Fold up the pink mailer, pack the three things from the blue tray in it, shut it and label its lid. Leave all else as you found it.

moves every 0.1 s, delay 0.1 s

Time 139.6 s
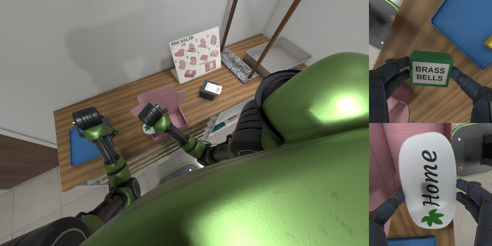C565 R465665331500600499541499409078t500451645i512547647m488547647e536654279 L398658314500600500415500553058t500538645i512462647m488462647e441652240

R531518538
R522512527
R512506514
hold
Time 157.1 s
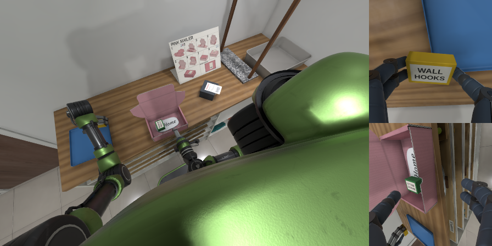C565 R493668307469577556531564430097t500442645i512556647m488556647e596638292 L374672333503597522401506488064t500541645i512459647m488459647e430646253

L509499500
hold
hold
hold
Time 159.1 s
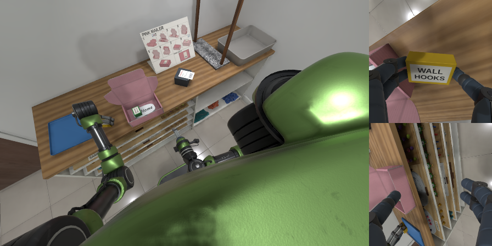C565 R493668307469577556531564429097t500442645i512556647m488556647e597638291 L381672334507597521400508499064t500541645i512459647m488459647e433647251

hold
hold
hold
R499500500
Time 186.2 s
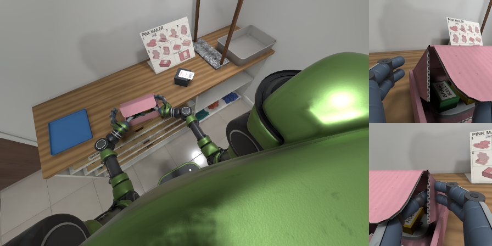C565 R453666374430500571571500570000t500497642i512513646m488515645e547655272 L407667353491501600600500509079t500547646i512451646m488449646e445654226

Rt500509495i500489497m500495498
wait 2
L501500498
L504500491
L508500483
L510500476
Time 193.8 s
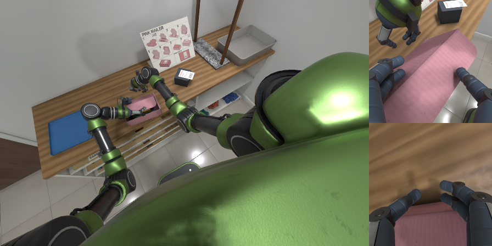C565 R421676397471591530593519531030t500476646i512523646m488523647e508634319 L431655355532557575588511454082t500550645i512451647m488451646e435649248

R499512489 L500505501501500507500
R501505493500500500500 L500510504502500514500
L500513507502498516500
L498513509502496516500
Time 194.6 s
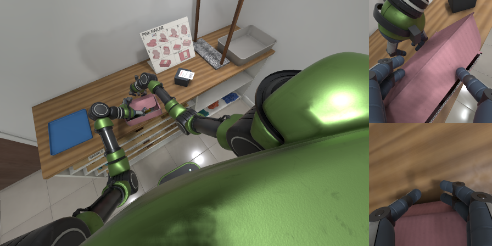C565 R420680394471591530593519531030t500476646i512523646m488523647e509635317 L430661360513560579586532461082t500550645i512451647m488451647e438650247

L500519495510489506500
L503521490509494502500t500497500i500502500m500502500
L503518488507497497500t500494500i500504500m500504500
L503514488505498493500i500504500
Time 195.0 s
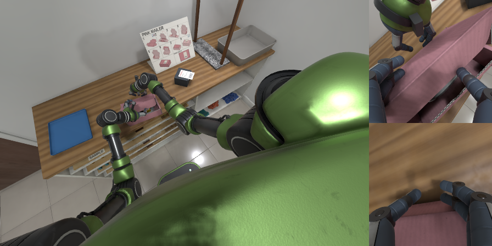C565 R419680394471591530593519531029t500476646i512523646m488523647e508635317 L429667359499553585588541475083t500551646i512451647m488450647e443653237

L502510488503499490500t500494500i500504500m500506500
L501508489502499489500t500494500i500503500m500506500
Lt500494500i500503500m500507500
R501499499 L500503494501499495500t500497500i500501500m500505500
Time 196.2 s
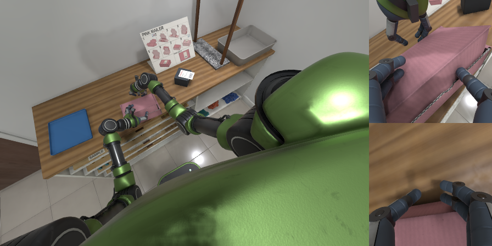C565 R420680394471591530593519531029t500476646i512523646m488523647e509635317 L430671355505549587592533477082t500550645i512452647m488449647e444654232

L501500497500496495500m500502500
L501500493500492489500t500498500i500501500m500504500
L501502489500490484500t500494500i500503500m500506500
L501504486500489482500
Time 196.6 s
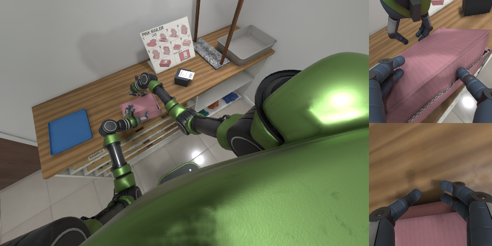C565 R420680394471591530593519531030t500476646i512523646m488523647e509635317 L430671354504548587595525482082t500550646i512452647m488449647e445654230

L502506486501489481500t500495500i500504500
L502507488500489480500t500496500m500506500
L502508491500489480500t500505500i500497500m500500499
L501508492499489480500
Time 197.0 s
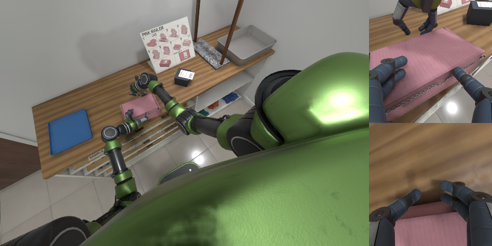C565 R420680394471591530593519531030t500476646i512523646m488523647e509635317 L430673350503547588600505493074t500545646i512455647m488452647e447654224

Rm500499500 L501506494499492484500t500505500i500496500m500498500
L501504496500495490500
hold
Lm500499500
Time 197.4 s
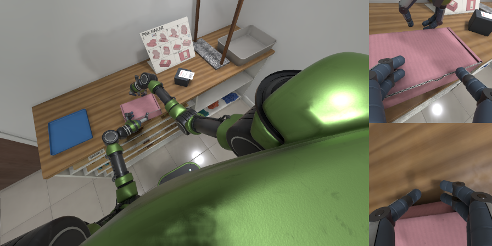C565 R420680394471591530593519531030t500476646i512523646m488523647e509635317 L430674349503547588600492501082t500550646i512451647m488451647e448655222

hold
hold
R502486502 L500491497t500495500i500505500m500506500
R505473503501500500500 L499481496499500498500t500489500i500511500m500512500
R510463503503499499500 L498473499497498496500t500489500i500511500m500512500
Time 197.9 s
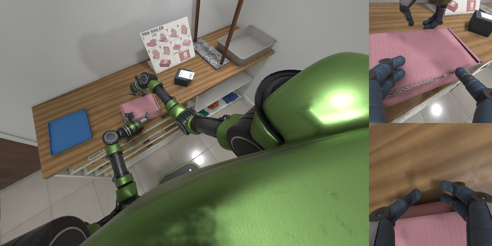C565 R420676395471591531593519531029t500476646i512523646m488522646e509635317 L430673349503547588600491501072t500545646i512456647m488455647e449655222

R517466500507497498500 L497471504494497494500t500489500i500512500m500512500
R532478497516492495500 L494475513488493487500t500488500i500512500m500512500
R548491497526486491500 L491480522481490481500t500488500i500512500m500512500
R560501501533482488500 L489483529477487476500t500487500i500513500m500512500
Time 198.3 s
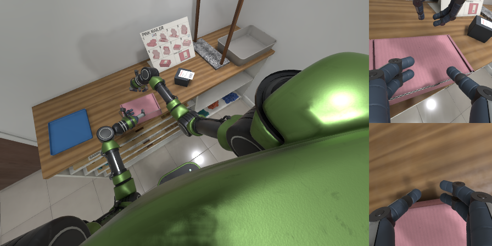C565 R426668395472588539592513537029t500476646i512523646m488522646e511637316 L429665351504554584598483507047t500533646i512468647m488468647e447654225

R565505508535479487500 L488485532475485474500t500487500i500513500m500512500
R566506514535478486500 L487486532475485473500t500487500i500513500m500512500
R566507518534476485500 L487486533475485473500t500494500i500508500m500512500
R566507519532475484500 L487486532475485473500t500494500i500506500m500506500
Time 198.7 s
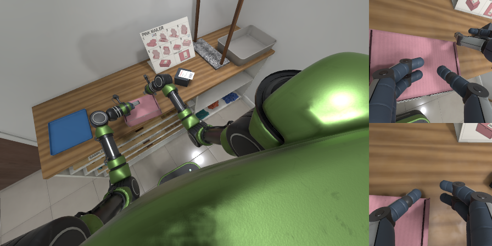C565 R450670400470569566578477559029t500476646i512523646m488522646e526648303 L424661362512575565585458533015t500517646i512484647m488484647e438650245

R567507521531474484500 L486486532475485473500t500498499i500502499
R568507522530473483500 L486487532476485472500t500491497i500507498m500505498
R568507523529471483500 L487487530477486474500t500498499i500502499m500501499
R569507523528470483500 L491490521484489481500t500493497i500506498m500506498
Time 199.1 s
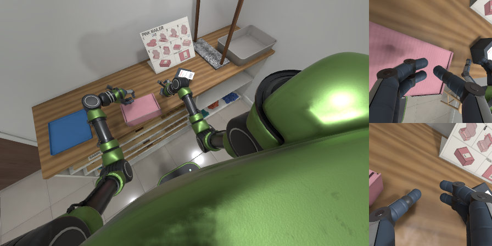C565 R472672407459550576551444565029t500476646i512523646m488522646e536651298 L420657373528584546562448558004t500511644i512489646m488489646e429642261

R569506524527469483500 L495494511491494490500t500488494i500510496m500510496
R570506524525468484500 Lt500486493i500511495m500512495
R570505525524467484500 Lt500491496i500508497m500508497
R570506526523465484500 Lt500509505i500493503m500494503
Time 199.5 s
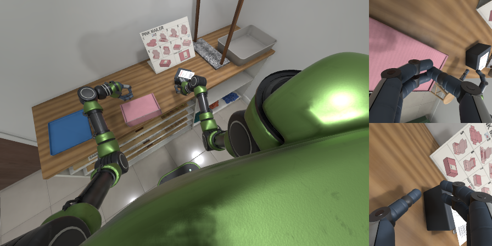C565 R491673415443538572521421558029t500476646i512523646m488522646e541651299 L419656375534585540554447566000t500503640i512495643m488495643e427639266

R570506528522465484500 Lt500510505
R570506530521464485500
R568505531519464485500 Lm500497501
R558504534517465487500
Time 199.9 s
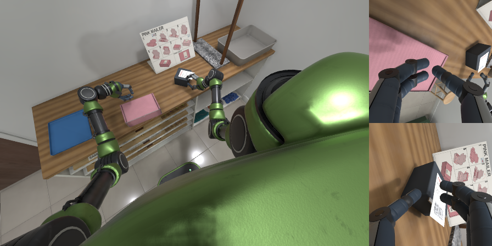C565 R513676424423534554487409538029t500476646i512523646m488522646e547646312 L418656375534585540554447566005t500512645i512489646m488490646e427639266

R546503537515467489500
R533502534512473491500
R520501522507483494500
R509500508503492496500
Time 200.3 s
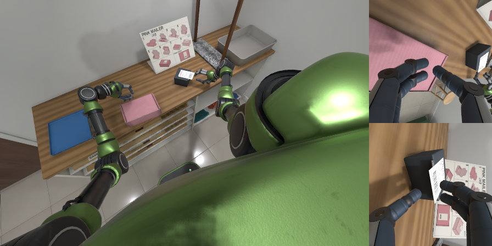C565 R529677436411536529466407513029t500476646i512523646m488522646e557627338 L418656375533585540554448566006t500512645i512489646m488489646e427639265

hold
hold
hold
L500499499
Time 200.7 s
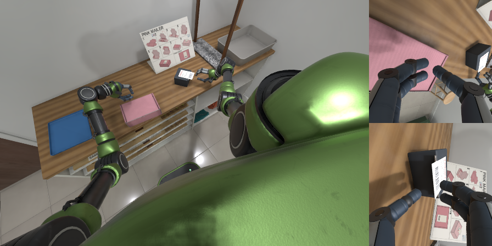C565 R529677437411538527464407511029t500476646i512523646m488522646e558626339 L418656375533585541554447566006t500512645i512489646m488489646e427639265

hold
hold
hold
R499498498
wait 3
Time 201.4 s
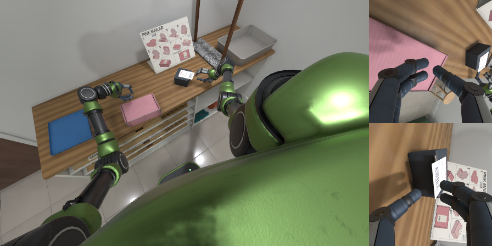C565 R529677437412538527464407512029t500476646i512523646m488522646e558626339 L419656375533585541554447566006t500512645i512489646m488489646e427639265

R491500500
R482502501
R477502502
R479501503
R482499503
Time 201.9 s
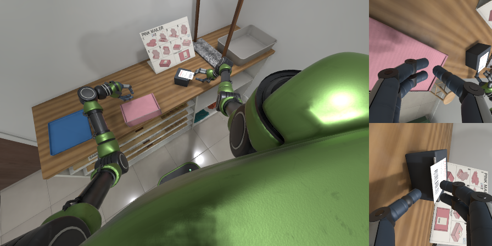C565 R524678438411538527464407512029t500476646i512523646m488522646e555626340 L418656375533585541554447566006t500512645i512489646m488489646e427639265

R485499503
hold
R494498500
R498498499
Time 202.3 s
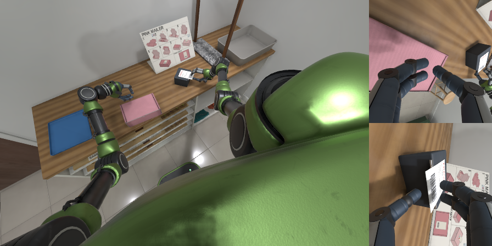C565 R520679439412538527464407512029t500476646i512523646m488522646e553625341 L419656375533585541554447566006t500512645i512489646m488489646e427639265

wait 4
R500498498
hold
hold
hold
Rt500516499i500486499m500486499
hold
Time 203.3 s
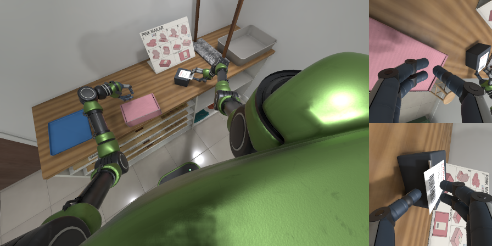C565 R520678439412538527464407512029t500476646i512523646m488522646e553625341 L419656375533585541554447566006t500512645i512489646m488489646e427639265

Ri500486499m500486499
hold
hold
Rt500502500i500497500m500496499
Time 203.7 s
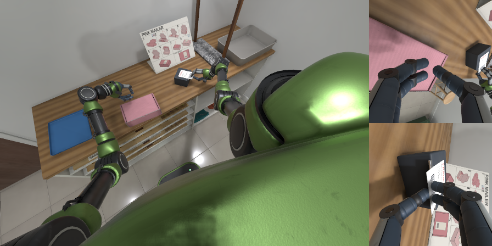C565 R520678439412538527464407512000t500491645i512508646m488508646e553625341 L419656375533585541554447566006t500512645i512489646m488489646e427639265

Rt500503500i500495499m500495498
Rt500505499i500493498m500493497
Rt500506498i500492497m500492497
Rt500507498i500492497m500492497
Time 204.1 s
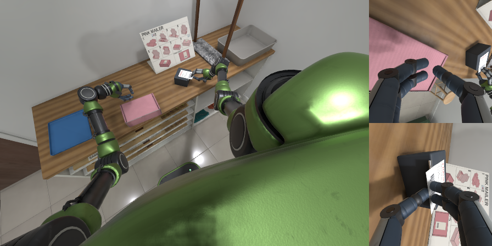C565 R520678439411538527464407512000t500491646i512507646m488507646e553625341 L419656375533585541554447566006t500512645i512489646m488489646e427639265

Rt500508496i500492496m500492496
hold
hold
Rt500501499i500500499m500501500
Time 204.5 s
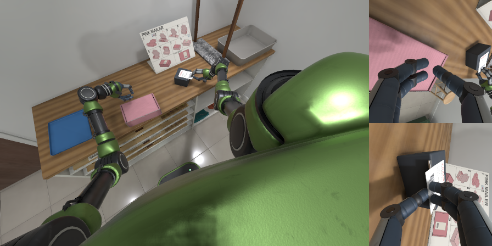C565 R520678439411538527464407512000t500491645i512506646m488506645e553625341 L419656375533585541554447566006t500512645i512489646m488489646e427639265

R500498498t500502499i500501500
R500493499t500503499m500501501
R499487499t500504499
R498482499t500505498i500499499m500499500
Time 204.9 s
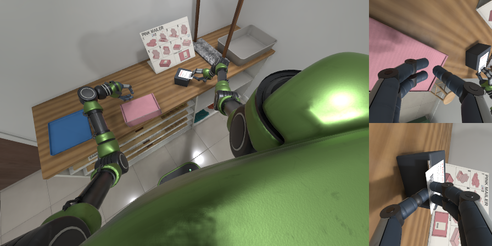C565 R519677439412538527464407512000t500492645i512507646m488508646e553626340 L419656375533585541554447566006t500512645i512489646m488489646e427639265

R497479499500500499500i500497499m500497499
R498475499500500497500
R498472499499500496500
R498469499499500495500
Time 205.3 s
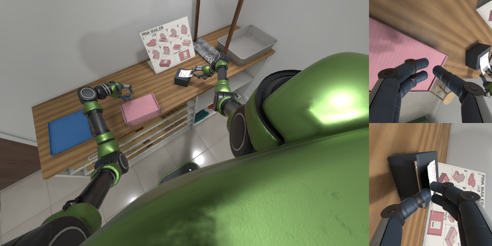C565 R519670439413540527462408512000t500493645i512507646m488508646e552626340 L419656375533585541554447566006t500512645i512489646m488489646e427639265

R500468498499500496500
R506465496499499497500
R511465495
R511473495
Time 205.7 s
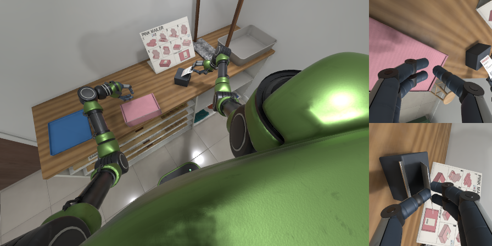C565 R520661439414544527458410513000t500493645i512507646m488508646e552626340 L419656375534585540554447566006t500512645i512489646m488489646e427639265

hold
hold
R500497499
hold
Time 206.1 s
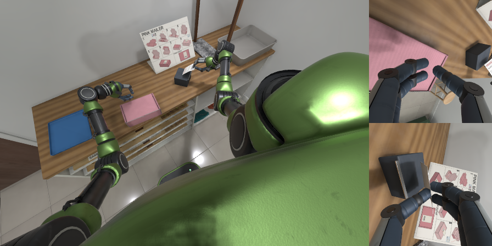C565 R522656438414544526458410513000t500493645i512507646m488508646e553626340 L419656375533585540554447566006t500512645i512489646m488489646e427639265

hold
R485498481498504498500
R471497463497508495500
R458498447499512494500
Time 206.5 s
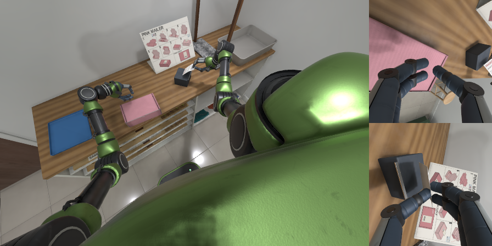C565 R519656434416546528457411516000t500493645i512507646m488508646e551630336 L418656375533585540554448566006t500512645i512489646m488489646e426639265

R454497442503514495500
R452498442505515496500
R452497444506515498500
R451497446505514499500
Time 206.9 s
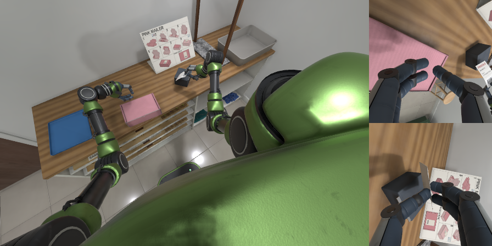C565 R504655416425550544455413520000t500493645i512507646m488508646e543644315 L419656375534585541554447566006t500512645i512489646m488489646e427639266

R449498448504514500500
R447498449502513501500
R446499451502513501500
R445498452501513501500
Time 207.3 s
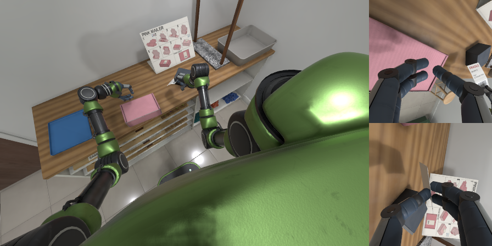C565 R487655400433548557458413524000t500493645i512507646m488508646e539651298 L419656375534585540554447566006t500512645i512489646m488489646e427639266

R445498454500513502500
R444498455499513502500
R443499457498513502500
R441499458498513502500
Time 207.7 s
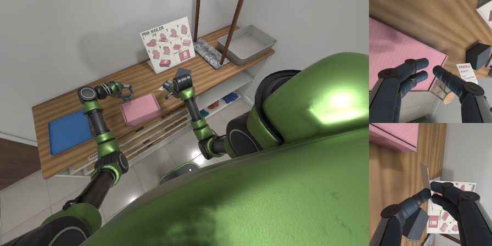C565 R469655386442547566463412531000t500493645i512507646m488508646e536653289 L419656375534585541554447566006t500512645i512489646m488489646e427639266

R440498460498513502500
R438498463498514502500
R437498465499515502500
R436499466500515504500
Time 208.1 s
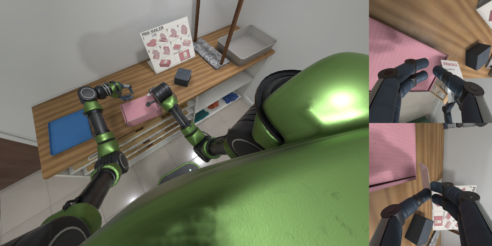C565 R449655374452548574471412538000t500493645i512507646m488508646e528652289 L419656375533585541554447566006t500512645i512489646m488489646e427639266

R440500467502514506500
R458508475502510505500
R479517483
R495523491499502501500
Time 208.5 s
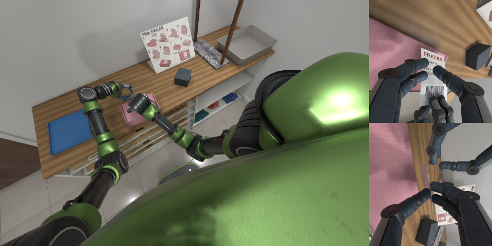C565 R434657366460544580480410540000t500493645i512507646m488508646e521650288 L419656375534585541554447566006t500512645i512489646m488489646e427639266

R502525494498500500500
R504523494496500499500
R504520493495499498500
R504519492494499497500
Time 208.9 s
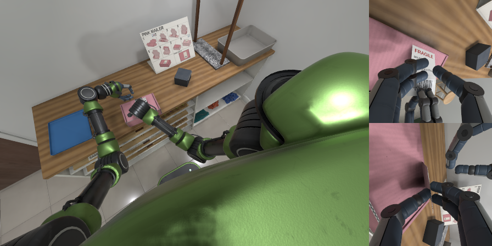C565 R434664363461547579479412543000t500493645i512507646m488508646e523651286 L419656375534585541554447566006t500512645i512489646m488489646e427639266

R505518491494500497500
R505517491494500497500
R505516491494500497500 L502501500
R504511493 L508512503
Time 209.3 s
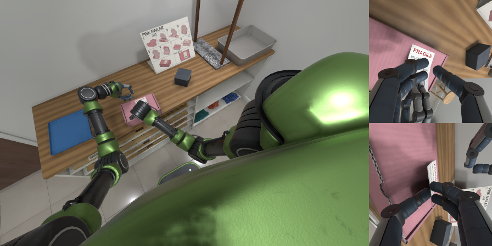C565 R435671361463554575476416548000t500493645i512507646m488508646e524651286 L419656375534585541554447566006t500512645i512489646m488489646e427639266

L516524506
L521534509
R501500499 L523536510
L519533508
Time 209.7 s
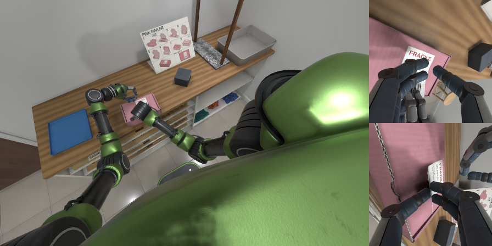C565 R436672360463556574475417550000t500493645i512507646m488508646e524651286 L424665378534585540554447566006t500512645i512489646m488489646e430640265

L514528505
L508522502
L504518501
L502516500
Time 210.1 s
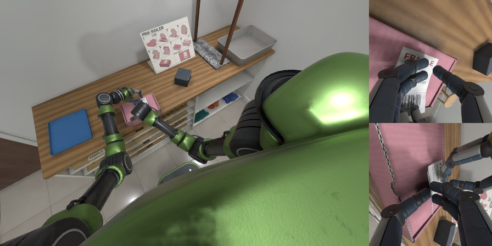C565 R436672360463556574475417550000t500493645i512507646m488508646e524651286 L428674380534585540554447566006t500512645i512489646m488489646e431640265

L501514500
L501510499
hold
Li500496502m500495502
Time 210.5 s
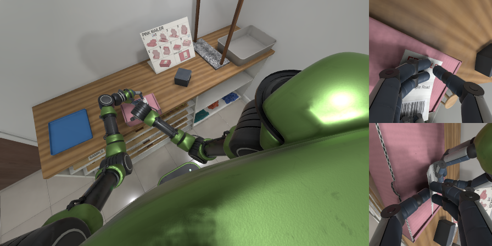C565 R436672360463556574475417550000t500493645i512507646m488508646e524651286 L427676380533585541554447565002t500512645i512492644m488493644e431640266

Li500494503m500494503
Li500493504m500493504
Li500492504m500492504
Li500491504m500491504
